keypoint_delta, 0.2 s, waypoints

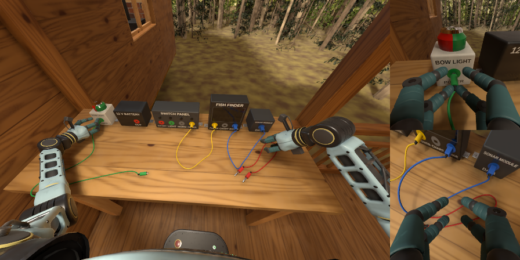R 310 446 325, -20 86 46, 92 0 40, 20, tips 19 -18 131, 19 18 131, -19 18 131, -19 -18 131. L -546 501 504, 14 28 95, 99 1 -15, 23, tips 19 20 131, 19 -20 131, -19 -9 131, -19 9 132. Base. Camera 566, 0 74 67, 100 0 0

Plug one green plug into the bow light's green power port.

R500500500496500498504500502t500499501i500500500m500500500r500500500 L501501508504500499495499500t500500500i500500500m500524487r500479490 B500500500
